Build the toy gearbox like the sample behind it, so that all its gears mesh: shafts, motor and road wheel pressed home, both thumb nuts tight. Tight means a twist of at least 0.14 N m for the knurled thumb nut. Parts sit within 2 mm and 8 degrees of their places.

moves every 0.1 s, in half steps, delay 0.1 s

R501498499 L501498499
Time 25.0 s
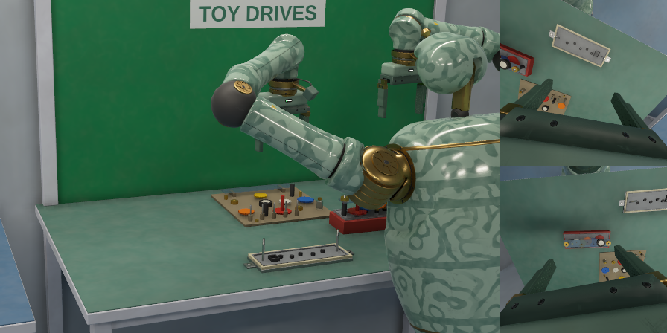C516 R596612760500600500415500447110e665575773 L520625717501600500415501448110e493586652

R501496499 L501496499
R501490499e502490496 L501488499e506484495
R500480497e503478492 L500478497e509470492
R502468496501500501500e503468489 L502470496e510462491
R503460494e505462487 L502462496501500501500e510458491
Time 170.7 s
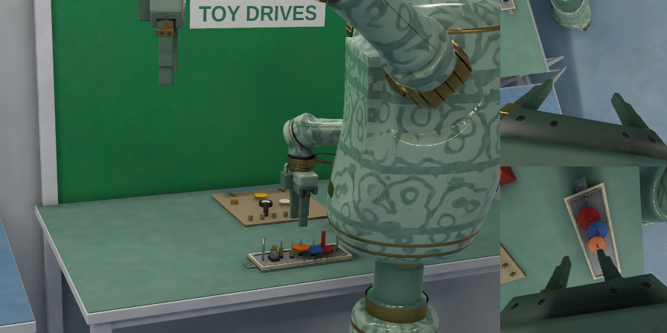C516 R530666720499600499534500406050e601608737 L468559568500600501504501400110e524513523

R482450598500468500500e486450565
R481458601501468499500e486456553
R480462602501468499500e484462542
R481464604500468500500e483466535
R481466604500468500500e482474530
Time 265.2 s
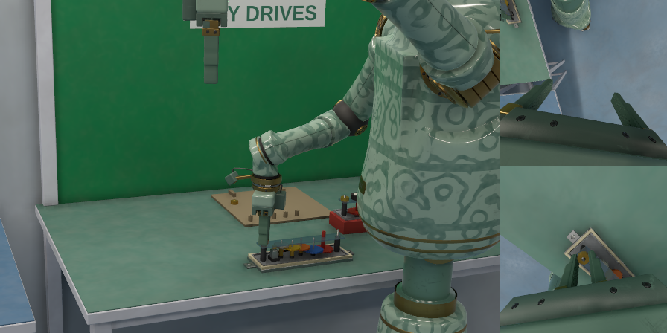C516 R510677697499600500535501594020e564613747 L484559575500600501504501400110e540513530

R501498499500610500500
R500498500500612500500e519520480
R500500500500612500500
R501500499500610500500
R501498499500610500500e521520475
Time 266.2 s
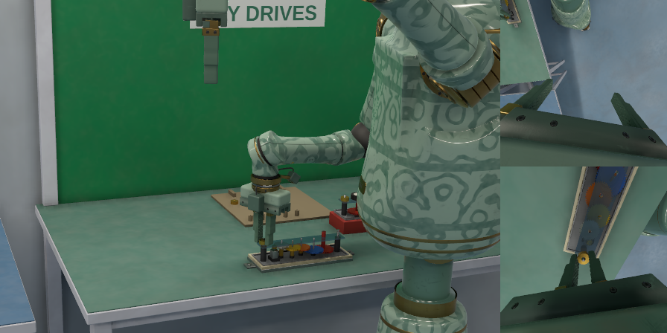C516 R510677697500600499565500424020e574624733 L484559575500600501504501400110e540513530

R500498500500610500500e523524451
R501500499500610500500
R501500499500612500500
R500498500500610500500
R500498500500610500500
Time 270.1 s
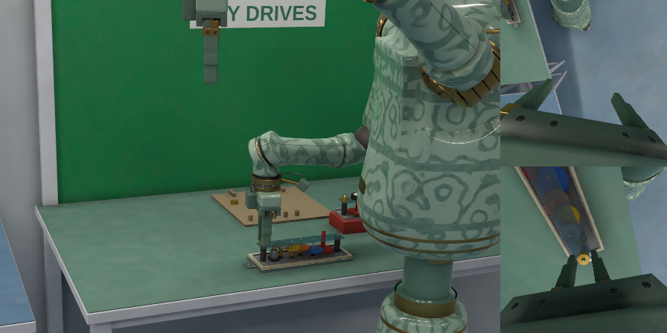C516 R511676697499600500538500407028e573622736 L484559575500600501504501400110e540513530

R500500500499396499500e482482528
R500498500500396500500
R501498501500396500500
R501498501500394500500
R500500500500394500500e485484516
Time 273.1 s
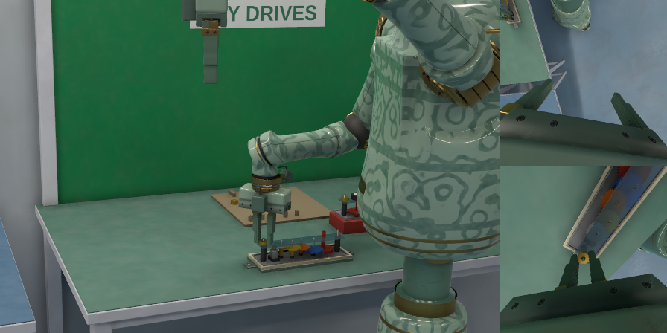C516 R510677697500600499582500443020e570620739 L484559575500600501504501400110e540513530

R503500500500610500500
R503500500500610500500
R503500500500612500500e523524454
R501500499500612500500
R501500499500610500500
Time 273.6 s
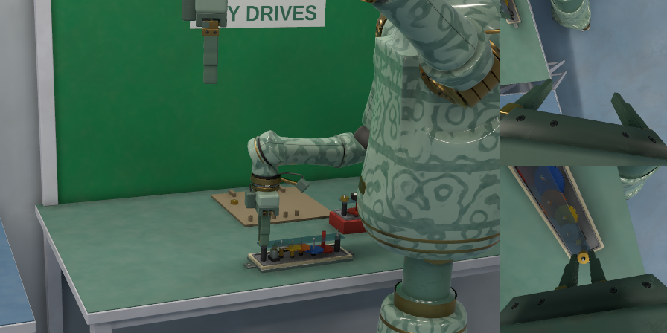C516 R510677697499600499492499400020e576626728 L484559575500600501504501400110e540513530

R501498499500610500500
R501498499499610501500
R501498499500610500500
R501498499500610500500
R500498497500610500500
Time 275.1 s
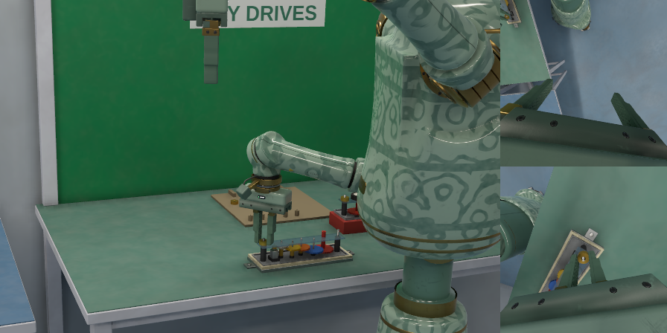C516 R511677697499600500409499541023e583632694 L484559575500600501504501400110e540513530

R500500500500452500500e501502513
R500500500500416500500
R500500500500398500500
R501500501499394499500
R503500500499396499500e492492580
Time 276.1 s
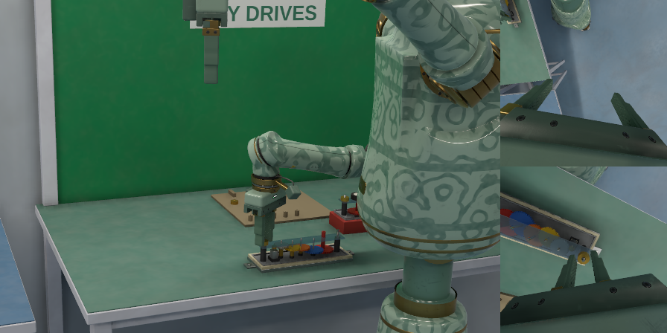C516 R510677697500600500464500407028e578628725 L484559575500600501504501400110e540513530

R500498500500396500500
R500498500499396499500
R500500500499396499500
R501500501500396500500
R501498501500396500500e483482529
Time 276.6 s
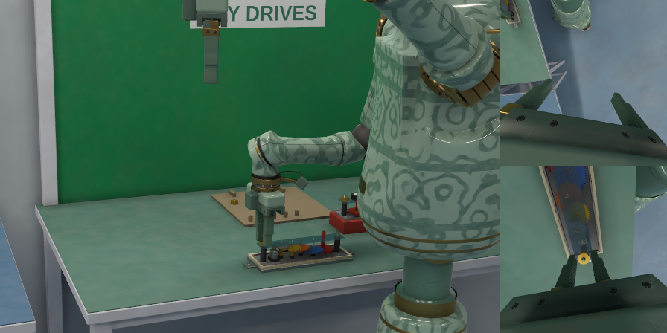C516 R510677697500600500557500418028e572621737 L484559575500600501504501400110e540513530

R500498500500396500500
R500500500500394500500
R500500500500394500500
R500500500500396500500e484484518
R500498500500396500500
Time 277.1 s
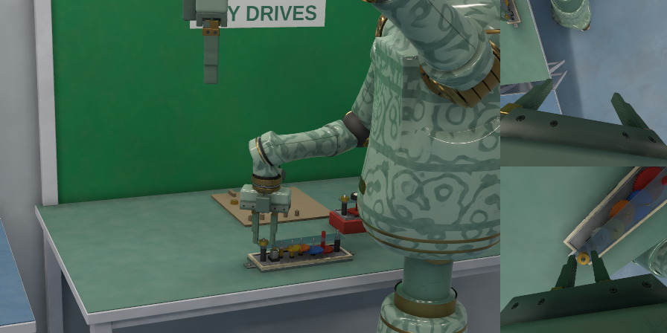C516 R510677697499600500600501503028e567616744 L484559575500600501504501400110e540513530

R503498500499396499500
R500498500500396500500
R500500500500396500500e488486511
R500500500500396500500
R501500501501394499500
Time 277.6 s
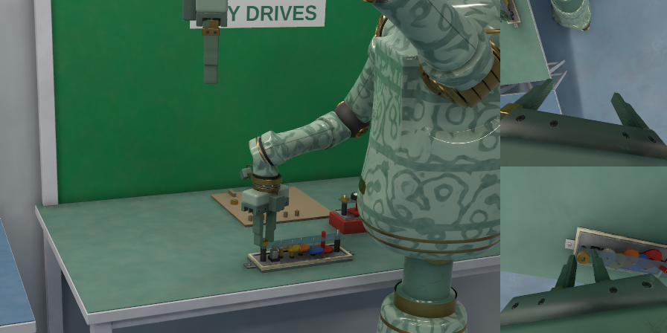C516 R510677697499600499554501584028e563612748 L484559575500600501504501400110e540513530

R500500500500394500500
R500500500500396500500e490488509
R501498501500404500488
R501498499500442500500
R500498500500490500500
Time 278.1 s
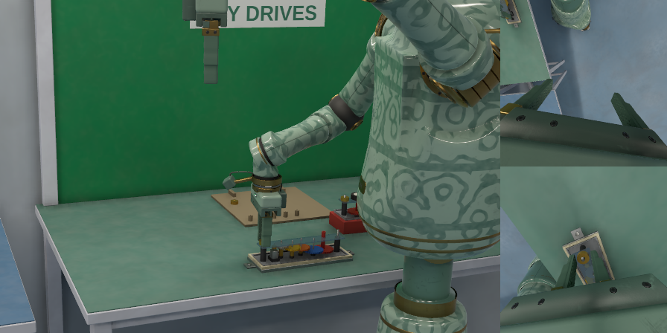C516 R510677697499600500466500594020e559609750 L484559575500600501504501400110e540513530

R500498500500546500500
R500500500500590500500
R500500500500610500494e516518488
R500500500500612500500
R500500500499610501500
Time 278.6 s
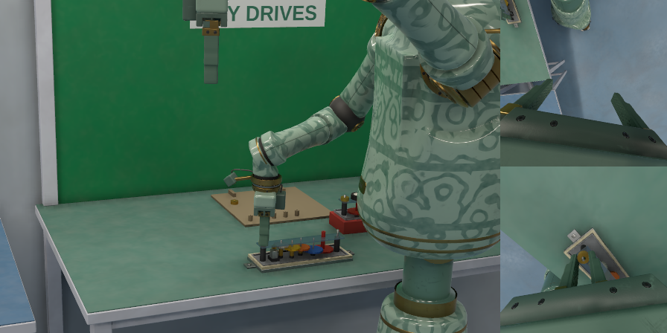C516 R510677697500600500528500596020e562612748 L484559575500600501504501400110e540513530

R500498500499610501500e518518487
R500498500500612500500
R501500501500612500500
R500500500500610500500e519518480
R501500501500610500500
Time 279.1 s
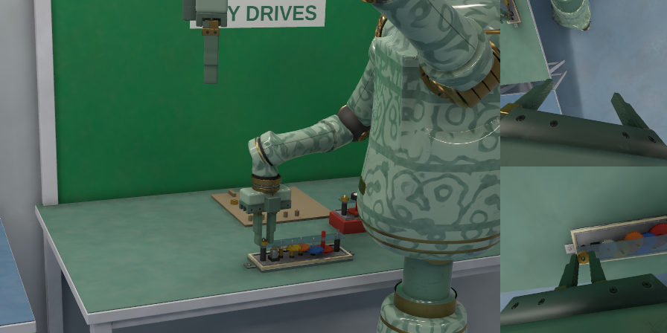C516 R510677697500600499597501525020e567616744 L484559575500600501504501400110e540513530

R501500501501610501500
R501500501500610500500
R503500500500612500500e521522470
R503500500500612500500
R503498500500610500500
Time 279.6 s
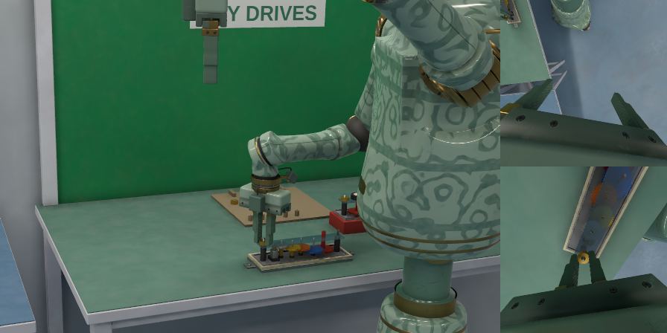C516 R510677697499600500571500429020e572622737 L484559575500600501504501400110e540513530

R503498500500610500500e523524460
R501500499500610500500
R503500497500610500500
R501498499500610500500
R501498499499612501500
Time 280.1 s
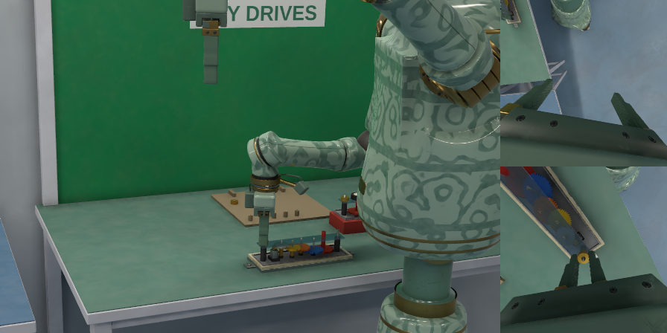C516 R510677697499600500475500403020e578628725 L484559575500600501504501400110e540513530

R501500499499612501500
R501500499500610500500
R501498499500610500500
R500498497500610500500
R500498497500610500500
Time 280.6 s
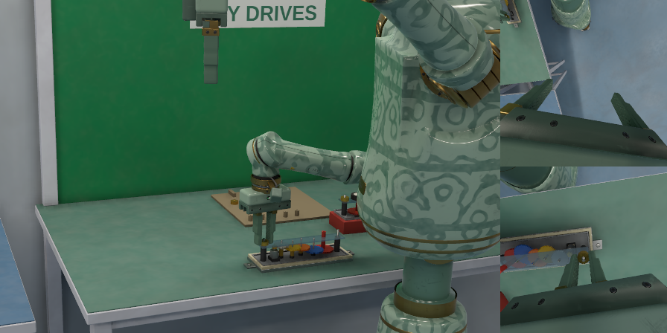C516 R510677698500600499404499472020e582632705 L484559575500600501504501400110e540513530

R500498497501606501500e502500422
R500498497501580501500e502498458
R500498497499548501500e500498489
R499498499499522501500
hold
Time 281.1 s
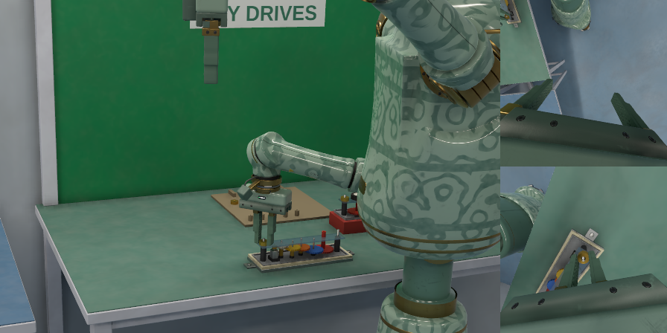C516 R511677698499600500409499543020e583632695 L484559575500600501504501400110e540513530

hold
hold
hold
R501498499500496500510
R500498497500486500508
R500498500500452500500e499502514
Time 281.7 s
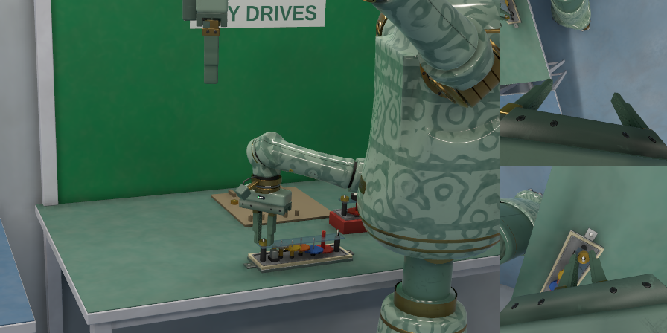C516 R511677697499600500409499541029e583632695 L484559575500600501504501400110e540513530

R501500501500416500500
R500500503500398500500
R501500501500394500500
R500500500499396499500e491490582
R500500500499396499500
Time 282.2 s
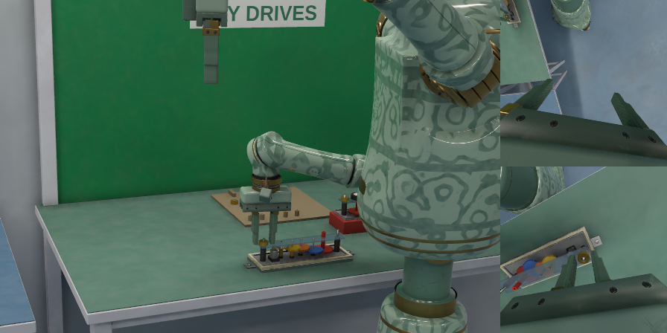C516 R511677697499600500408499462028e582631711 L484559575500600501504501400110e540513530

R501500501500396500500
R501500501500396500500
R500498500499396499500
R500498500499396499500
R500500500500396500500
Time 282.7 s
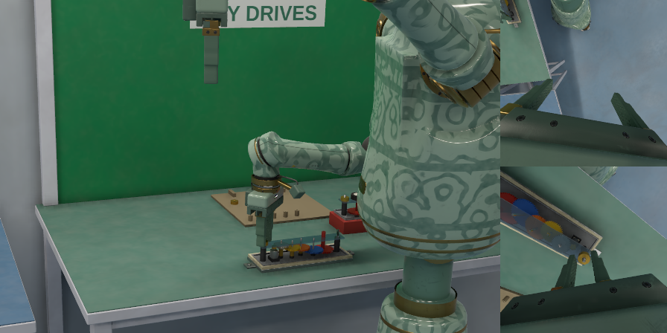C516 R510677697500600500480499402028e576626728 L484559575500600501504501400110e540513530

R501500501500396500500
R500498500500396500500
R500500500500396500500e480482532
R500500500499396499500
R501498501500396500500
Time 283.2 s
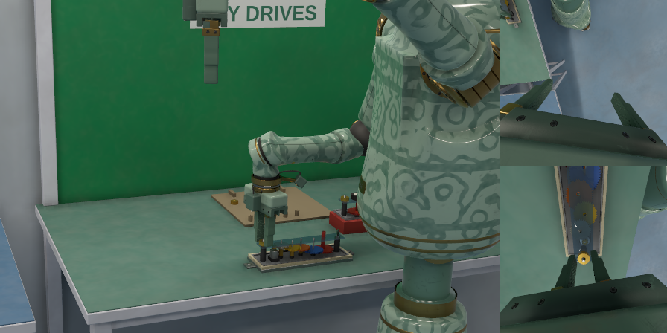C516 R511677697499600500570500429028e571620739 L484559575500600501504501400110e540513530

R500498500500396500500
R500500500500394500500e482482519
R500500500500394500500
R500498500500396500500
R501498501500396500500
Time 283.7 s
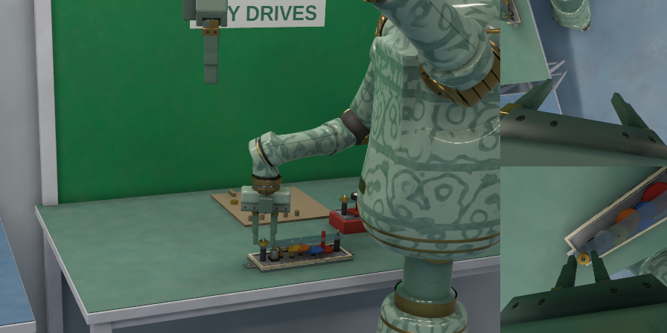C516 R510677697499600500598501519028e565615745 L484559575500600501504501400110e540513530

R500500500500396500500e487486512
R500500500500396500500
R501498499500404500488
R501498501500442500500
R500500500500490500500
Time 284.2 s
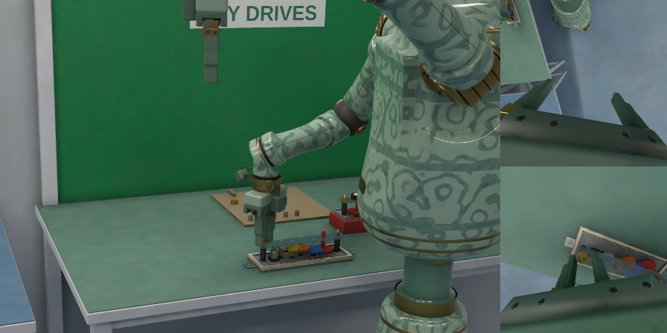C516 R510677697499600500545501589020e562611748 L484559575500600501504501400110e540513530

R500500500500546500500
R500500500500590500494e515518486
R500500500500608500500
R500500500500612500500
R500500500500612500500e519518480
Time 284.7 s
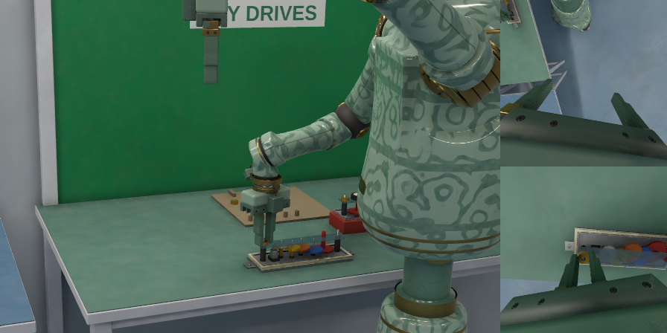C516 R510677697499600500589501546020e565615745 L484559575500600501504501400110e540513530

R501500501500610500500
R501500501500610500500
R501500501500610500500e521522475
R503498500500610500500
R501498499500610500500
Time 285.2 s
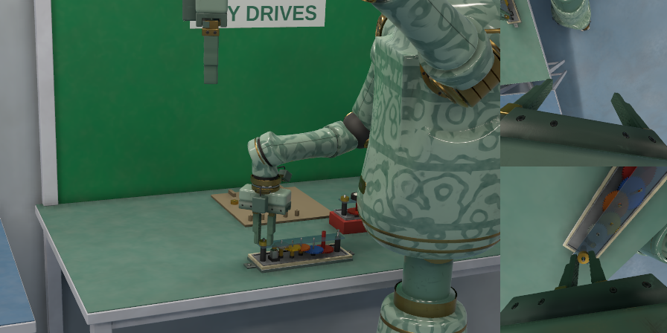C516 R510677697500600500585500447020e570620739 L484559575500600501504501400110e540513530

R501500499500612500500
R501500499500612500500e524524461
R503500500501612501500
R501498499501610501500
R501498499499610501500
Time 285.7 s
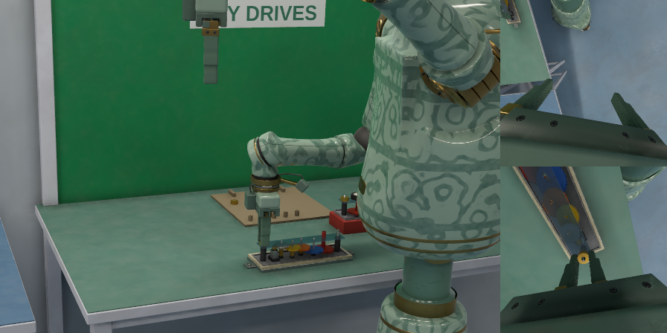C516 R510677697499600500497500400020e576626729 L484559575500600501504501400110e540513530

R501498499499608501500
R501500499500592500500
R501500499500576500500
R501498499499566501500
R501498499499558501500
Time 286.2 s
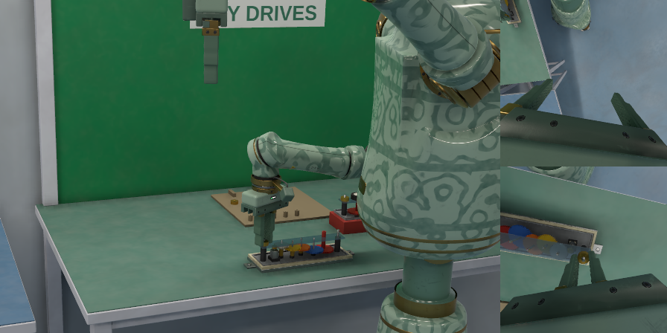C516 R510677698499600500422499437020e581630716 L484559575500600501504501400110e540513530

R501498499500538500500
hold
hold
hold
R501500499499520501500
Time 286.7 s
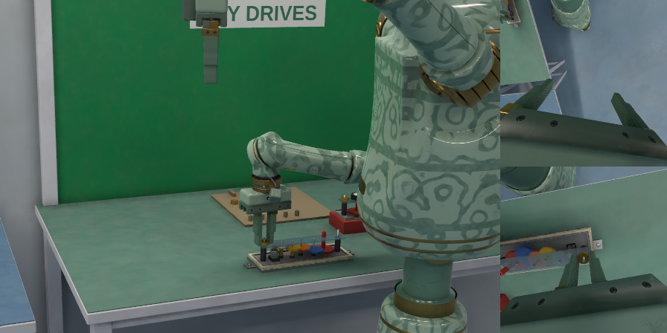C516 R510677698499600500410499456020e582631712 L484559575500600501504501400110e540513530

R501498499499534501500
R501498499500526500500
R500500500500512500500
hold
R500498500
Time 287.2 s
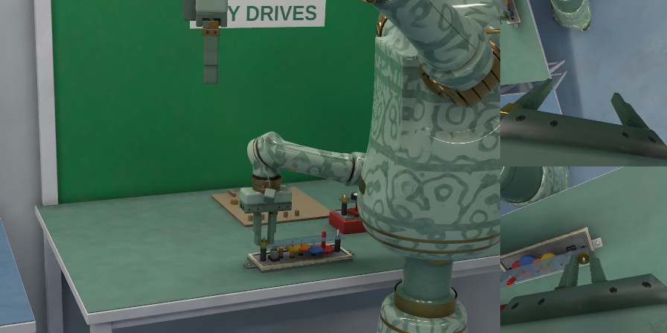C516 R510677697499600500404499471021e582632709 L484559575500600501504501400110e540513530

R500498500500502500510
hold
hold
R501500499500500500500
hold
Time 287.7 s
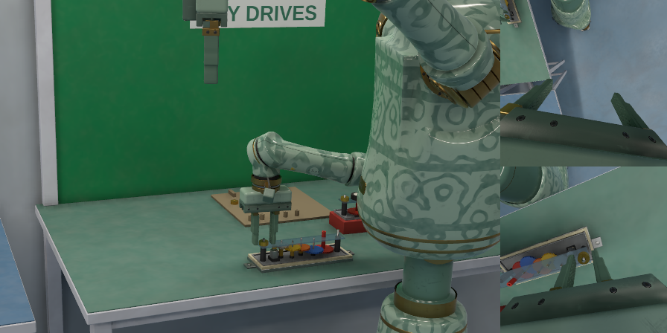C516 R511677697499600500404499472031e582632708 L484559575500600501504501400110e540513530

hold
hold
R499486501
R500472506500498500506
R498452518500488500500
R494438538500476500500
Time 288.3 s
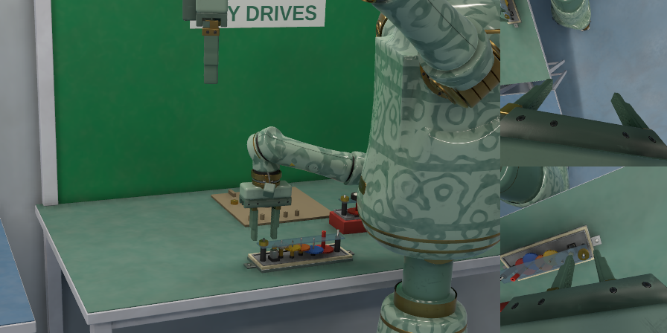C516 R510671699499600499405499468037e581632707 L484559575500600501504501400110e540513530

R489436562500470500500e473498509
R485444581500470500500e470492544
R485452593501470499500e472480596
R484458598501470499500e479464634
R484464601499470499500e486450638
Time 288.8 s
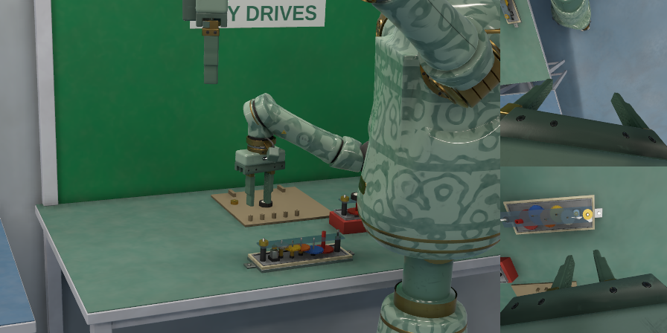C516 R506657720499600500418499443037e574628724 L484559575500600501504501400110e540513530

R486468600499470499500e490440623
R486470600500470500500e495438605
R484472601500470500500e496436590
R483474603500472500500e493444569
R483474603500472500500e487462539
